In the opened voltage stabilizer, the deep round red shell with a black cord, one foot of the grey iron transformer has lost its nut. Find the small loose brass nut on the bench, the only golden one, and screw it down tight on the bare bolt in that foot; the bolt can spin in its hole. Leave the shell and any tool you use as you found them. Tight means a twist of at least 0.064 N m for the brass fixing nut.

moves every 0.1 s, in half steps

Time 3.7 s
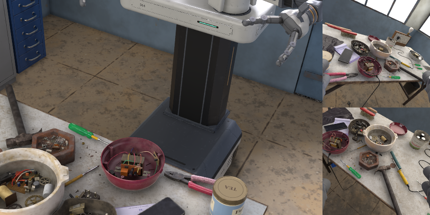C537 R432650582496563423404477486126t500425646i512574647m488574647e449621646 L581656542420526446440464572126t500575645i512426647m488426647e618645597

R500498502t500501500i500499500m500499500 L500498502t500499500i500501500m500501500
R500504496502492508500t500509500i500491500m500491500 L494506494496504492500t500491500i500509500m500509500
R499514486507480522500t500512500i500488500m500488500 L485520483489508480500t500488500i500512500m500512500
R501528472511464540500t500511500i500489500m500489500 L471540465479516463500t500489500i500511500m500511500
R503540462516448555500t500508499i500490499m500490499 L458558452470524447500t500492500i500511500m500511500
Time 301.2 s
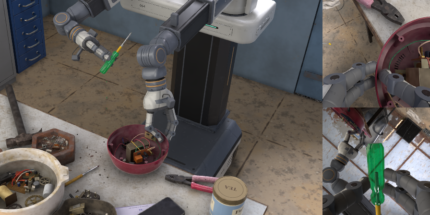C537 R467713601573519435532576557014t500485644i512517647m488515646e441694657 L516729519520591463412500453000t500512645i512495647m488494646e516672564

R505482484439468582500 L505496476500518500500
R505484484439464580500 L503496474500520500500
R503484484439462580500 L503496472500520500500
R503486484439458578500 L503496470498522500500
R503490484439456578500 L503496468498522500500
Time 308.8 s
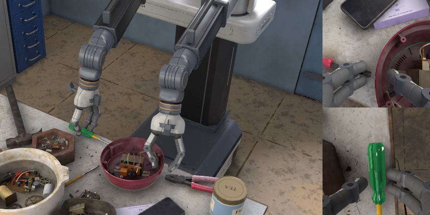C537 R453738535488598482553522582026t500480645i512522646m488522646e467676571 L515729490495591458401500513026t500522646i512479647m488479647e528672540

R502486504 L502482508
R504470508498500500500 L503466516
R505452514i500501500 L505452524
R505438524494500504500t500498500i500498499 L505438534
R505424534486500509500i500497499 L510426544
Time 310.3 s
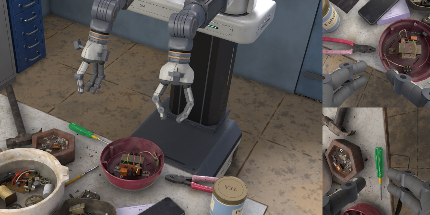C537 R455708548479591464550542576030t500476646i512523647m488523647e474655595 L520699508495591458401500513026t500522646i512479647m488479647e532647558

hold
hold
hold
hold
hold
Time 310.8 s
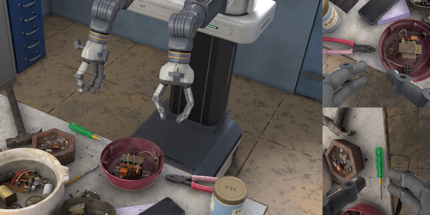C537 R455708548479591464550542576030t500476646i512523647m488523647e474655595 L520699508495591458401500513026t500522646i512479647m488479647e532647558

done
